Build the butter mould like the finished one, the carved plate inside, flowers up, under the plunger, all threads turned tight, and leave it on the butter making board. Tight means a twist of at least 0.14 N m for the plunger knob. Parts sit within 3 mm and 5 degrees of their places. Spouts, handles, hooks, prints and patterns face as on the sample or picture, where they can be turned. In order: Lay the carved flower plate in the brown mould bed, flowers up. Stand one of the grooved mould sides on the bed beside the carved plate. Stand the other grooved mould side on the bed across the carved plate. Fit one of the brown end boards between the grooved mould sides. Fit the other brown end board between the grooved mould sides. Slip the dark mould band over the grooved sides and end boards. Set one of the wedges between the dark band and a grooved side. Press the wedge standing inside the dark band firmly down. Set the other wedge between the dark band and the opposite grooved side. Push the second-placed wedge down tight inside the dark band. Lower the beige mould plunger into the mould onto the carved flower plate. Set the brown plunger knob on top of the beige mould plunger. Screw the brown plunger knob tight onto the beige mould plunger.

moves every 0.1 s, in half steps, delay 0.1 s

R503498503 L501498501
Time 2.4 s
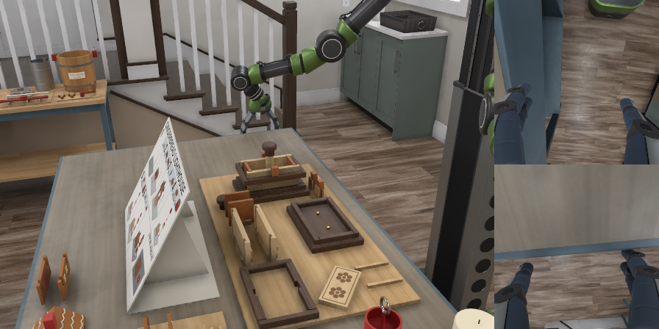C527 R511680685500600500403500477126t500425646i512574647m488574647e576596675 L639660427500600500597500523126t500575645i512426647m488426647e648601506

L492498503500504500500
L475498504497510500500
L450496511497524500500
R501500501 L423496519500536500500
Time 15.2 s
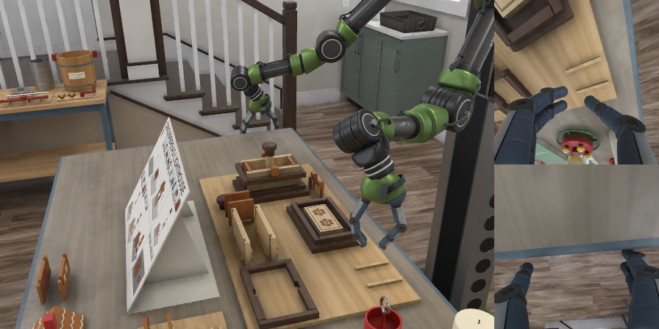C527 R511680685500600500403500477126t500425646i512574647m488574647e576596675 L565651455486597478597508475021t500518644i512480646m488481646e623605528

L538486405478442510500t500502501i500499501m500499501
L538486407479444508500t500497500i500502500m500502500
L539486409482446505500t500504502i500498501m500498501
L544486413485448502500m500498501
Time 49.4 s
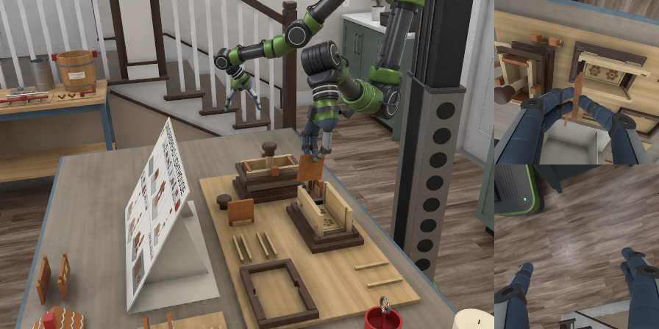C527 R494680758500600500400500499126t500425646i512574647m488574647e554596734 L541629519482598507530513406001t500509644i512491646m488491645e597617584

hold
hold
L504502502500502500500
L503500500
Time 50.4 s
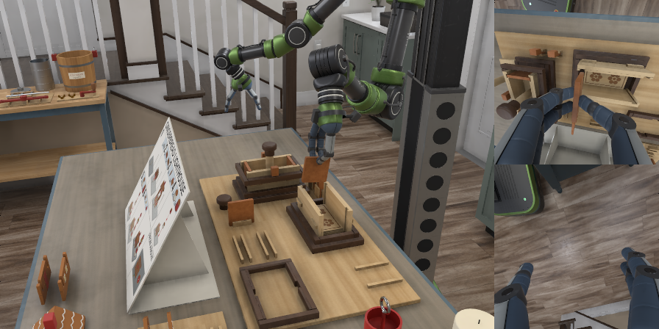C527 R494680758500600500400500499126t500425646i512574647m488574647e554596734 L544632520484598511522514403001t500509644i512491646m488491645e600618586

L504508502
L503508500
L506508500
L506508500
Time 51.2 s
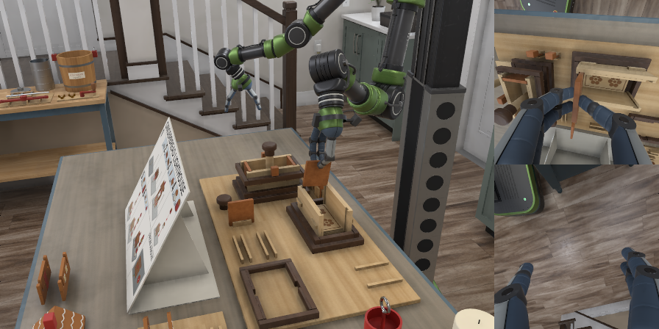C527 R494680758500600500400500499126t500425646i512574647m488574647e554596734 L544635520484598510522514403001t500509644i512491646m488491645e601619587

L497510500500500494500
L496510498501500492500
L493512498502500490500
L493512498502500487500
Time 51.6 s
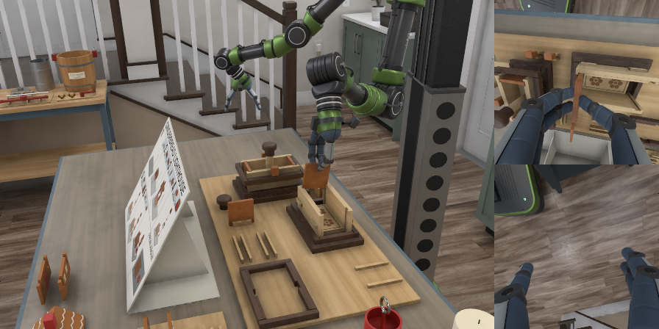C527 R494680758500600500400500499126t500425646i512574647m488574647e554596734 L544636520487599511522513403001t500509644i512491646m488491645e601618587

L493512498502500487500
L494512500502500487500
L496512498504500489500
L499512498t500476487i500523487
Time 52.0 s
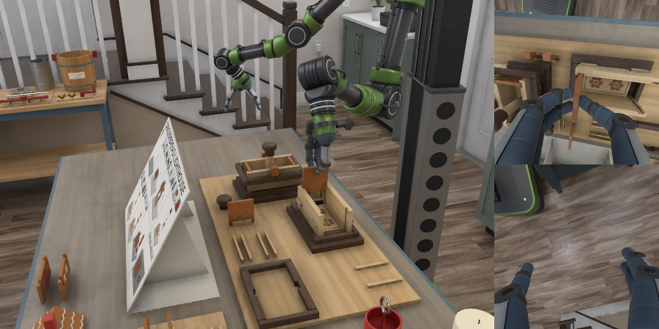C527 R494680758500600500400500499126t500425646i512574647m488574647e554596734 L543639520493599512523513404001t500509644i512491646m488491645e598618585

L500514500502500496500
L503514500
L503516500
L503514500
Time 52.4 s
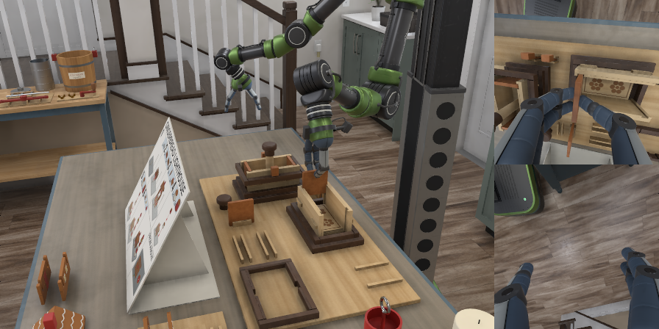C527 R494680758500600500400500499126t500425646i512574647m488574647e554596734 L542641520497599513523514404001t500510644i512491645m488491645e597617585

L501514502
L501514502
L503516500
L503514500
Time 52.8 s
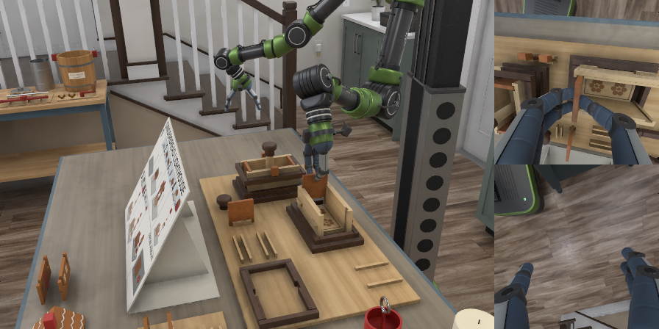C527 R494680758500600500400500499126t500425646i512574647m488574647e554596734 L542643520497599513523514404001t500510644i512491645m488491645e598617585

L503514500
L503514500
L503516500
L503516500
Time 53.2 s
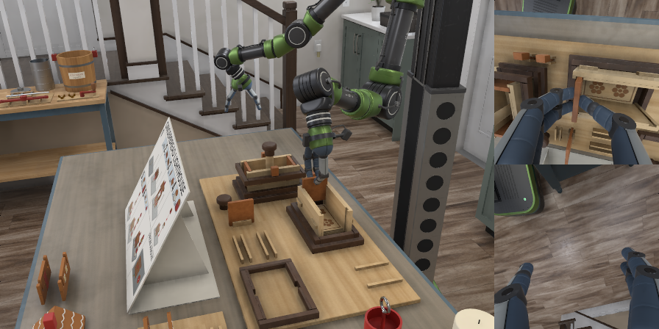C527 R494680758500600500400500499126t500425646i512574647m488574647e554596734 L542646520497599513523514404001t500510644i512491645m488491645e598618586

L503516500
L503514500
L503514500
L503514500
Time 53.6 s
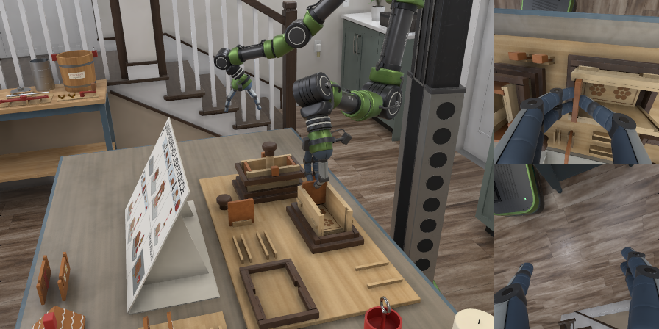C527 R494680758500600500400500499126t500425646i512574647m488574647e554596734 L542649520497599513523514404001t500510644i512491645m488491645e599618586

L503498500
hold
hold
L502498499
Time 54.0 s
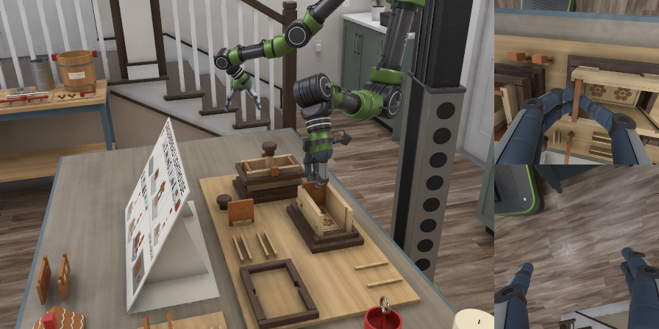C527 R494680758500600500400500499126t500425646i512574647m488574647e554596734 L542649520497599513523514404001t500510644i512491645m488491645e599618586

hold
hold
hold
hold
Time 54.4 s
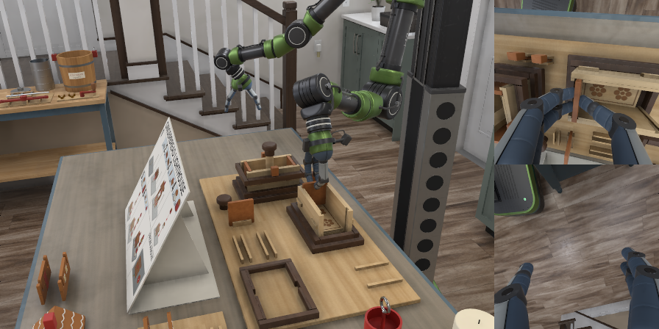C527 R494680758500600500400500499126t500425646i512574647m488574647e554596734 L542649520497599513523514404001t500510644i512491645m488491645e599618586

L501498502504500502500
L501500502506500500500
L501502502
L503506500
L504508502500500500500
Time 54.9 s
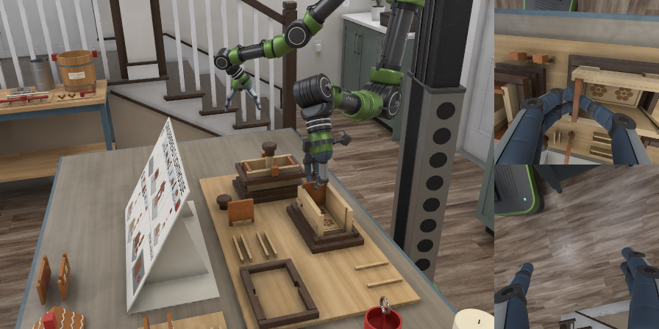C527 R494680758500600500400500499126t500425646i512574647m488574647e554596734 L542649520497599515523516404001t500510644i512491645m488491645e599618586

L503510503497500500500
L503510503494500500500
L501510502
L501510502494500500500
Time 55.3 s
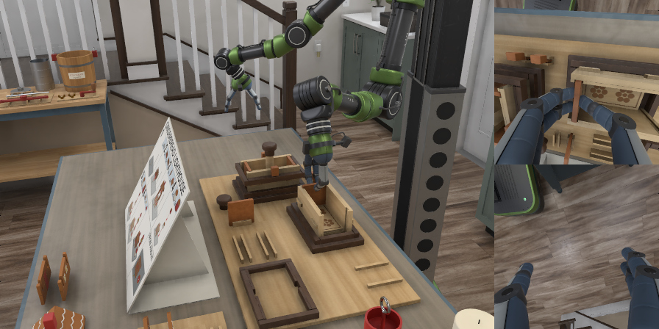C527 R494680758500600500400500499126t500425646i512574647m488574647e554596734 L542651520497599514523515404001t500510644i512491645m488491645e599618587

L503508500
L503506500
hold
hold
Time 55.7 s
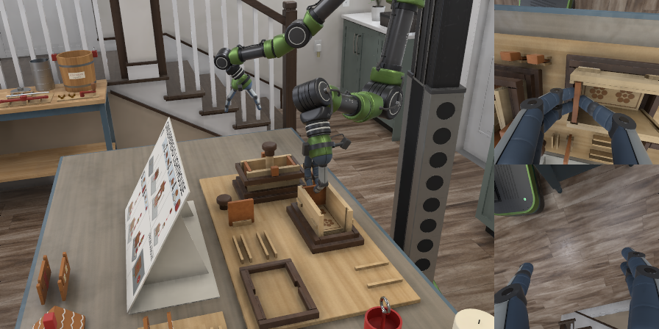C527 R494680758500600500400500499126t500425646i512574647m488574647e554596734 L542652520497599512523512404001t500510644i512491645m488491645e600618587

Lt500477488i500522488
L503502500t500489495i500511495m500511495
L503500500t500501500i500500501m500500501
Lt500502500i500499500m500498500
L503496500t500502500i500497500m500497500
L503486500t500503499i500496499m500497499
L500472500t500505500i500494500m500495500
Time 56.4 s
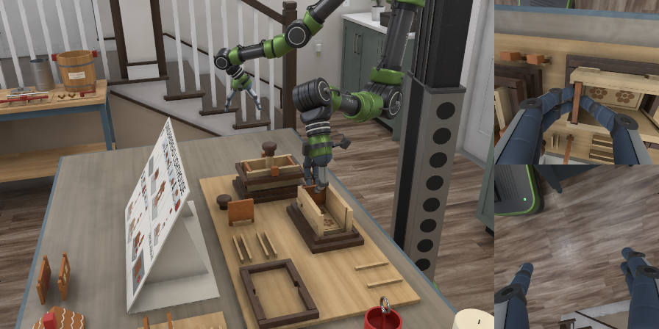C527 R494680758500600500400500499126t500425646i512574647m488574647e554596734 L542652520497599512523512404006t500512644i512489646m488489646e600618588

L496458498t500505501i500494501m500495501
L486450499t500504502m500496501
L458454494t500503501m500497501
L429462487
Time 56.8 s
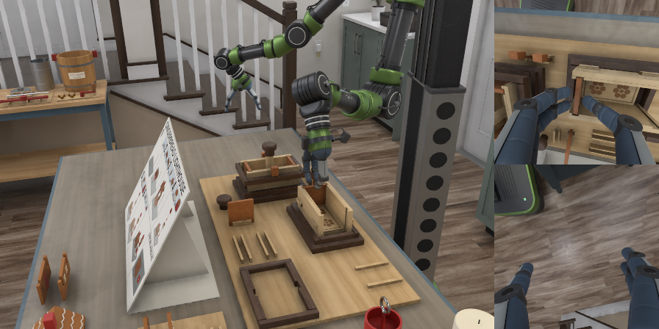C527 R494680758500600500400500499126t500425646i512574647m488574647e554596734 L541647519497599512523512404017t500518645i512483646m488484646e598618586

L401476482503502500500
L382488479
L374498479
L371504478501500502500
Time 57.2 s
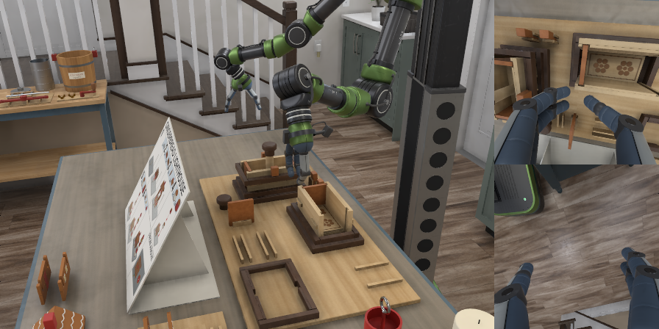C527 R494680758500600500400500499126t500425646i512574647m488574647e554596734 L528642517498599513523513403020t500519645i512482647m488482647e588613579

L375508480503500503500
L381510481
L392512484
L407514487501502502500
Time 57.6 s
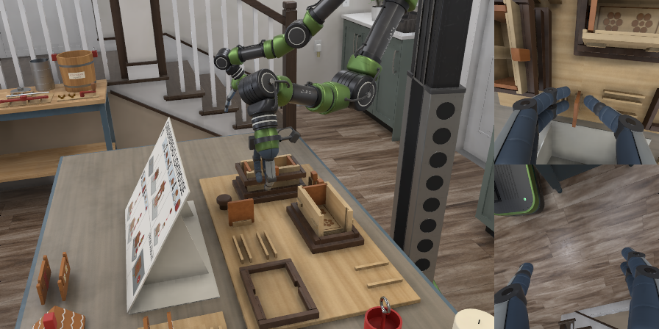C527 R494680758500600500400500499126t500425646i512574647m488574647e555596734 L507644513497599514522515404020t500519645i512482647m488482647e574604572

L431518490
L455522494
hold
hold
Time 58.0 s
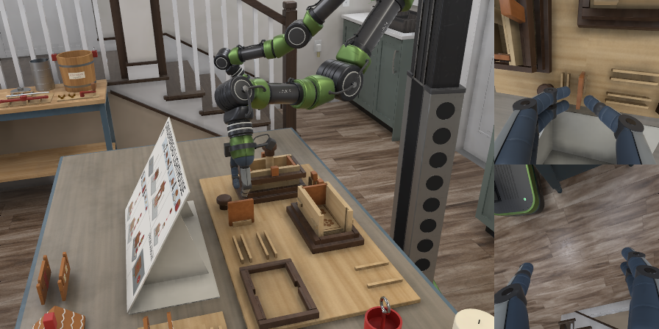C527 R494680758500600500400500499126t500425646i512574647m488574647e555596734 L494647511497599515522515404020t500519645i512482647m488482647e564596568

L500502500
hold
hold
hold
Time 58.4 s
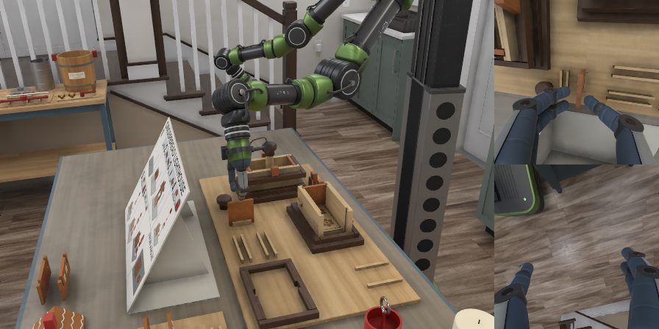C527 R494680758500600500400500499126t500425646i512574647m488574647e555596734 L493648511497599515522515404020t500519645i512482647m488482647e563595568

L501512502
L503526503500498500500
L504538502
L504540502
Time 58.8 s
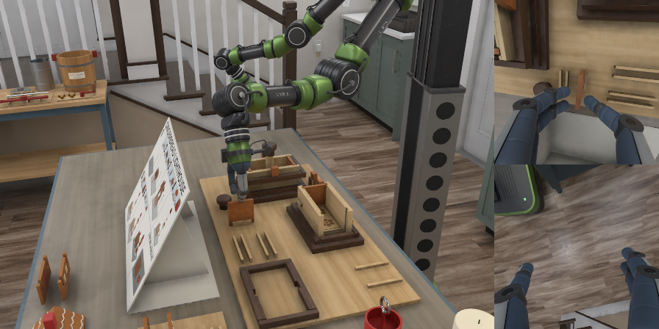C527 R494680758500600500400500499126t500425646i512574647m488574647e555596734 L493651511497599515522515404020t500519645i512482647m488482647e563595568

L504530502
hold
hold
hold
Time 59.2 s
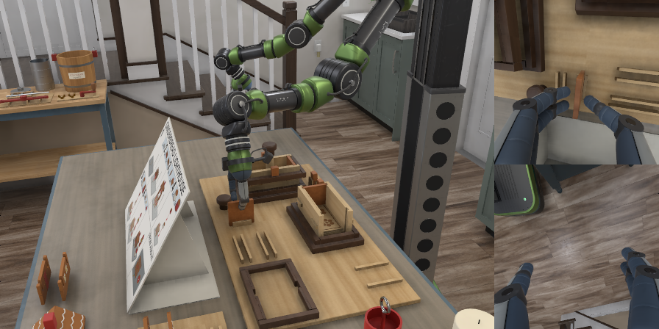C527 R494680758500600500400500499126t500425646i512574647m488574647e555596734 L493655511497599515522515404020t500519645i512482647m488482647e563595568

hold
Lt500497500i500504500m500504500
L503500500t500496500i500505500m500505500
Lt500496500i500505500m500505500
L503500500t500496500i500505500m500505500
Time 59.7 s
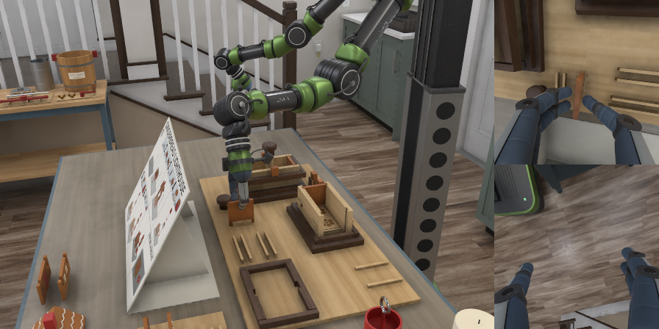C527 R494680758500600500400500499126t500425646i512574647m488574647e555596734 L493656511497599515522515404014t500517645i512486647m488486647e563595568

L503500500t500496500i500505500m500505500
Lt500496500i500505500m500505500
L503488503t500496500i500505500m500505500
L504472502t500496498i500504498m500504498
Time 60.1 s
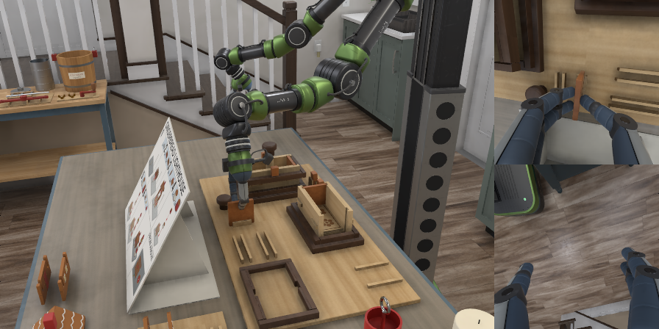C527 R494680758500600500400500499126t500425646i512574647m488574647e555596734 L493656511497599515522515404005t500513646i512490647m488490647e563595568

L506452500t500484492i500512494m500513494
L513438497t500474485i500520489m500520489
L535424486500498497500t500472483i500522488m500523488
L560418475500498494500i500523488m500523488
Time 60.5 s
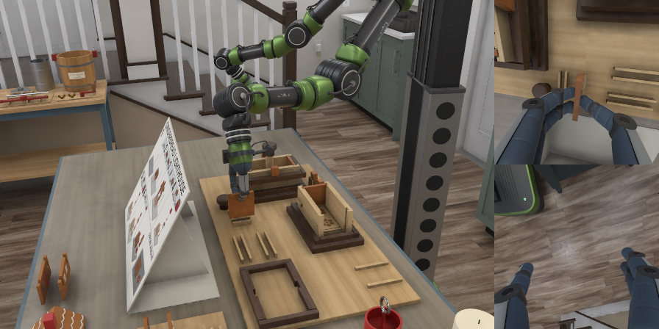C527 R494680758500600500400500499126t500425646i512574647m488574647e555596734 L494649511497599515522515404002t500511644i512492646m488492646e564595568

L586420466
L606430457501500492500
L616442451501500492500
L622452449502500490500
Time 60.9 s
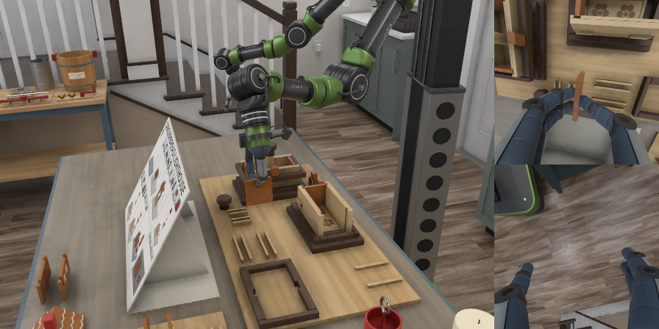C527 R494680758500600500400500499126t500425646i512574647m488574647e555596734 L507637505500599515524515404001t500510644i512492646m488492646e569598567

L623456447502500490500
L626460448501500489500
L623464447
L619470451501500492500
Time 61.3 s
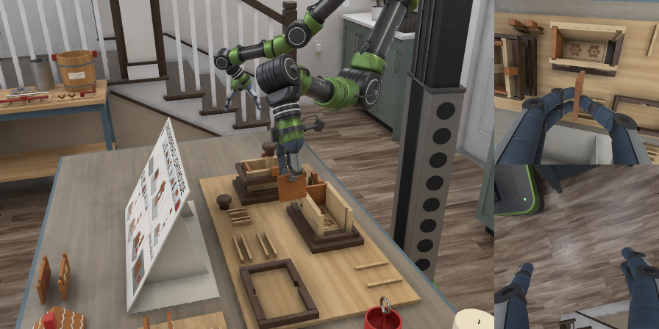C527 R494680758500600500400500499126t500425646i512574647m488574647e555596734 L527630496505599516524514404001t500510644i512492646m488492646e576601563

L609482455501500492500
L594496462
L569512473
L544524484500500497500
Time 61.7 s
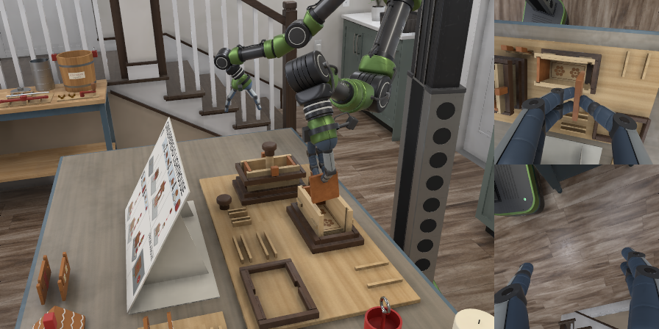C527 R494680758500600500400500499126t500425646i512574647m488574647e555596734 L543628489508598516525514404001t500510644i512492646m488492646e583603560

L523522493
hold
hold
L503500500
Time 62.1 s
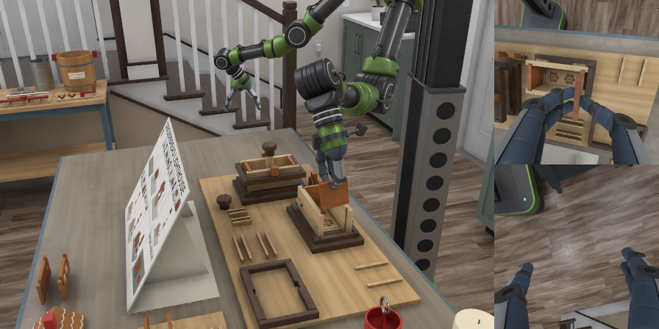C527 R494680758500600500400500499126t500425646i512574647m488574647e554596734 L547631488509598516525514404001t500510644i512492646m488492646e585604561

hold
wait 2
L501500502
L500504503
L501506504501500502500
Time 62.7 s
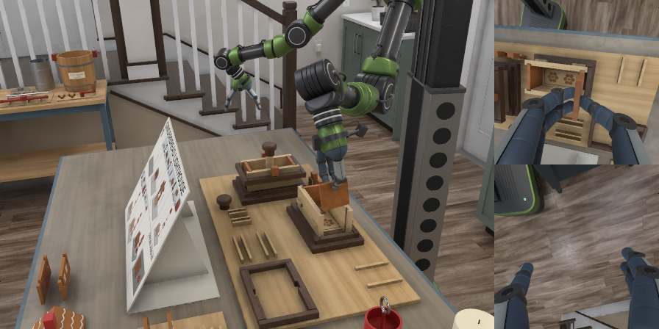C527 R494680758500600500400500499126t500425646i512574647m488574647e555596734 L547632487510598516525513404001t500510644i512492646m488492646e585604561

L501506504
L503508503
L503508503
L501508502t500474485i500523487m500523487
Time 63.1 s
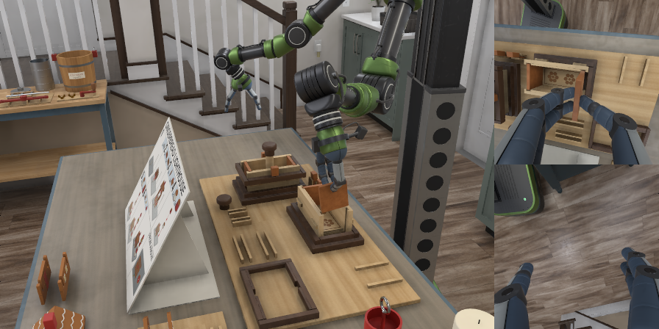C527 R494680758500600500400500499126t500425646i512574647m488574647e554596734 L547633488509598517525514404001t500510644i512492646m488492646e586604561

L501508502
L501508502
L501508502
L504508502
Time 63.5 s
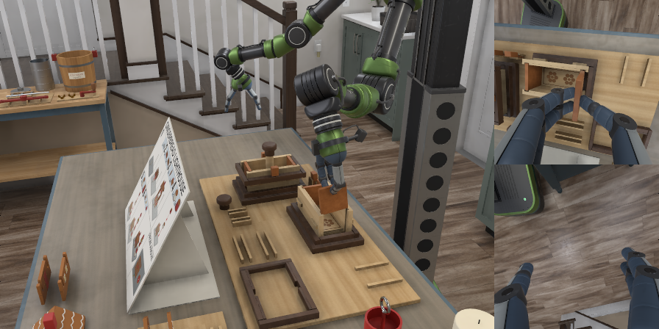C527 R494680758500600500400500499126t500425646i512574647m488574647e554596734 L547635488509598517525514404001t500510644i512492646m488492646e586605561

L505508503500500503500
L508508503500500506500
L511510504498500510500
L511510504496500511500
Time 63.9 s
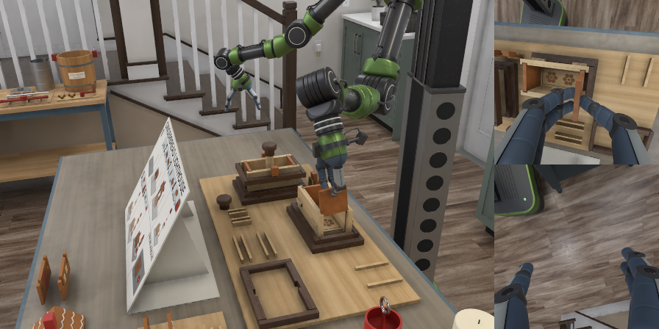C527 R494680758500600500400500499126t500425646i512574647m488574647e554596734 L547636488507598517525515404001t500510644i512492646m488492646e587605562

L511510504498500513500
L508510503498500513500
L510512505498500513500
L508512503496500511500
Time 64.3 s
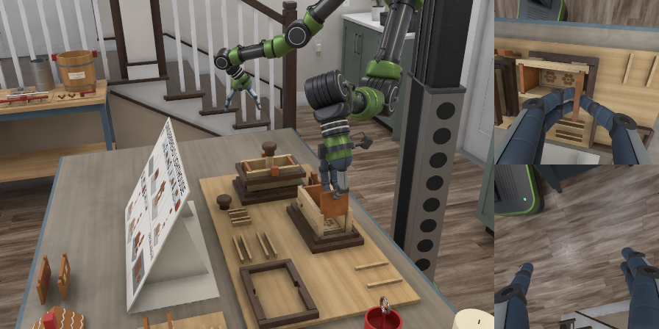C527 R494680758500600500400500499126t500425646i512574647m488574647e555596734 L548638488501599516524515404001t500510644i512492646m488492646e590607564

L507514502497500508500
L505514503
L504514502500500503500
L503514500
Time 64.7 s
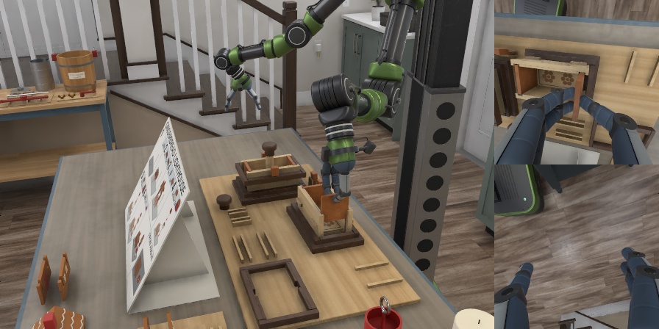C527 R494680758500600500400500499126t500425646i512574647m488574647e554596734 L549641488497599514523514404001t500510644i512492646m488492646e592609566

L503514500
L501514502497500500500
L503514503
L503514503
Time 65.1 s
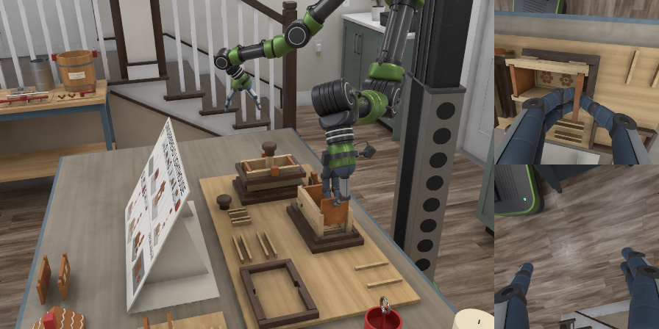C527 R494680758500600500400500499126t500425646i512574647m488574647e554596734 L549643488496599514523514404001t500510644i512492646m488492646e593610566

L503514503497500500500
L501514502497500500500
L501514502497500500500
L503514500
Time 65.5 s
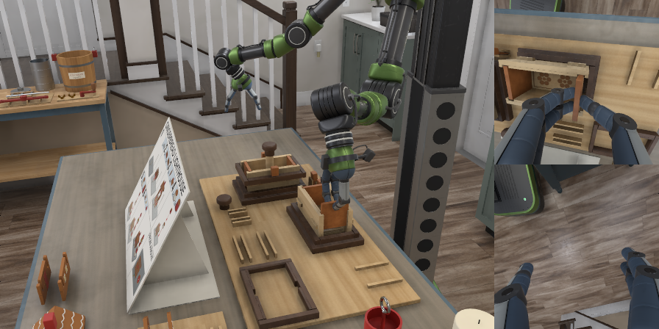C527 R494680758500600500400500499126t500425646i512574647m488574647e554596734 L549646488497599512523513404001t500510644i512492646m488492646e593610568

L503514500
L503514500
L503514500
L501514502
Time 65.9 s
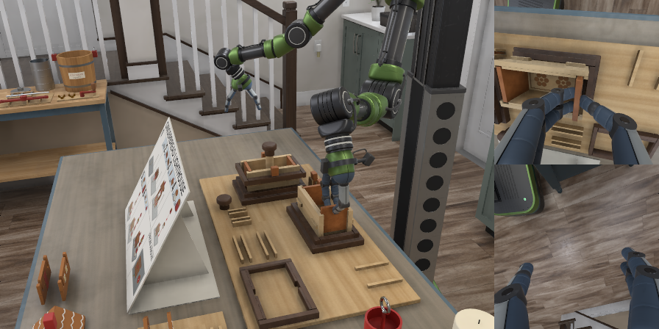C527 R494680758500600500400500499126t500425646i512574647m488574647e554596734 L549648488497599512523512404001t500510644i512492646m488492646e593611568

L501514502
L503514503
L504514502503500500500
L503514500
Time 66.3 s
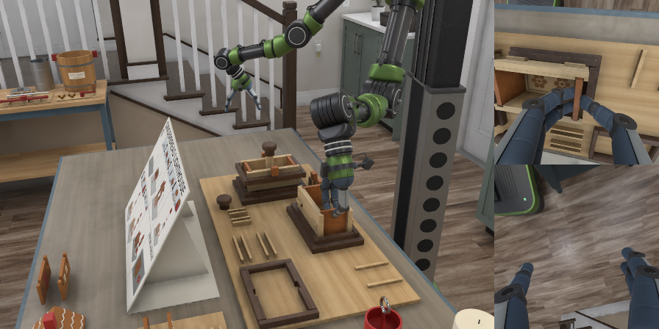C527 R494680758500600500400500499126t500425646i512574647m488574647e554596734 L549651488497599512523512404001t500510644i512492646m488492646e594611569

L503510500
L501506502501500502500
hold
hold
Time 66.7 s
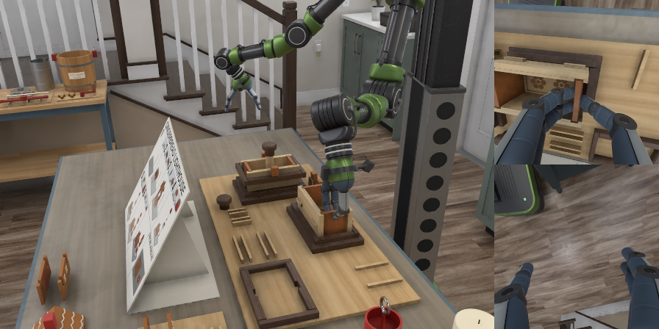C527 R494680758500600500400500499126t500425646i512574647m488574647e554596734 L549652488496599513523514404001t500510644i512492646m488492646e594611568

hold
L501504502t500483492i500516493m500516492
L501502502t500496499i500504499m500504499
L501500502t500501500i500499500m500499500
L501498502t500502500i500498500m500498500
L501486502t500503500i500497500m500497500
L503470500t500505500i500493500m500493500
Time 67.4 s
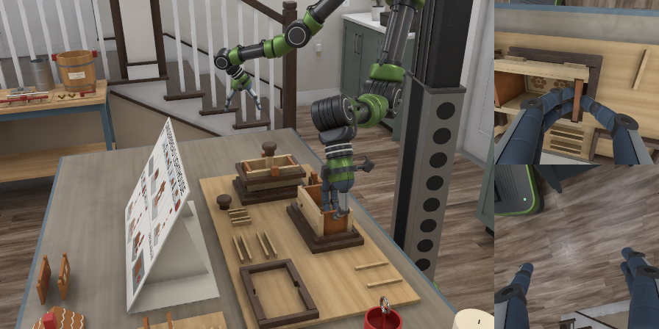C527 R494680758500600500400500499126t500425646i512574647m488574647e554596734 L549652488496599514523514404006t500513644i512490646m488490646e594611568

L503456500t500506500i500493500m500493500
L504454502t500503501
L503464503t500502501
hold
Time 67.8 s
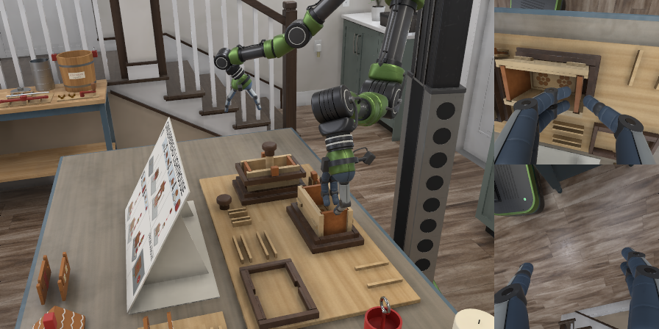C527 R494680758500600500400500499126t500425646i512574647m488574647e554596734 L549646488496599514523514404018t500518645i512483646m488483646e593610567

L501490502
hold
hold
L503498500 B500501500
B500508500
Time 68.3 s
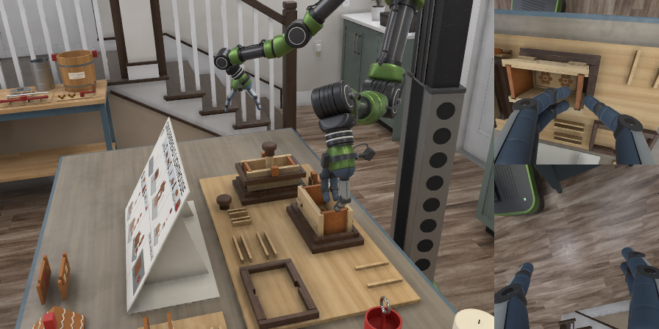C527 R494680758500600500400500499126t500425646i512574647m488574647e554596734 L549644488496599514523514404019t500519645i512482646m488482647e593610567

B501521500
B502534499
B503544499
B503549500
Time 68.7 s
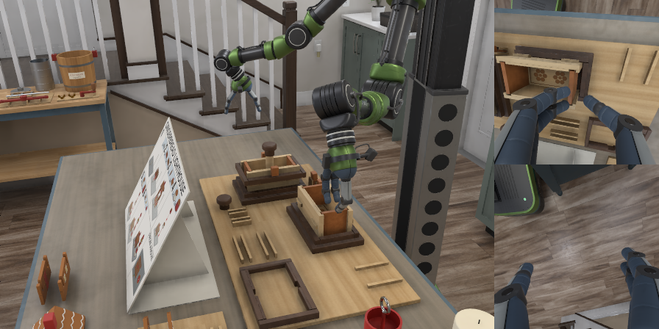C527 R494681752500600499400500499126t500425646i512574647m488574647e554596726 L548643482496599513523513404019t500519645i512482646m488482647e592610559

B503549500
B503542500
B502531500
B501516500
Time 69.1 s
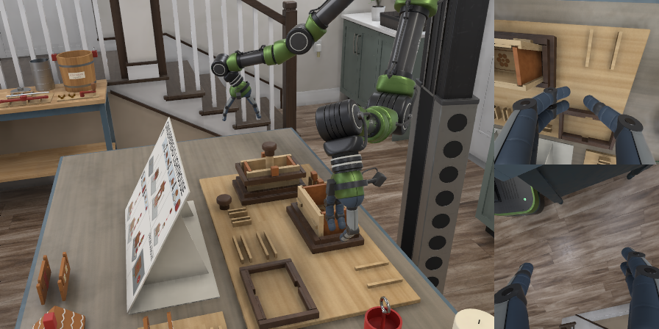C527 R492680728500600501400500499126t500425646i512574647m488574647e553596706 L547646457496599514523515404019t500519645i512482646m488482647e591610538

hold
hold
hold
hold
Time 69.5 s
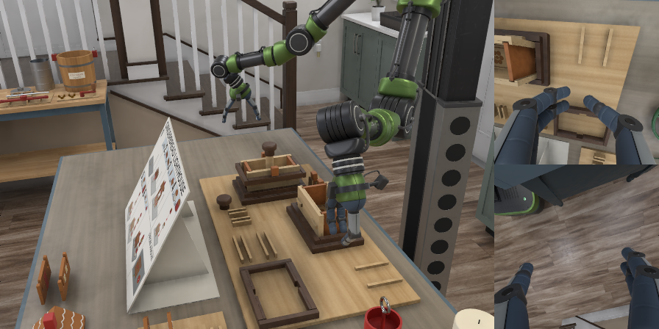C527 R492680726500600500400500499126t500425646i512574647m488574647e553596702 L547644456496599513523514404019t500519645i512482646m488482647e591610535

hold
hold
hold
hold
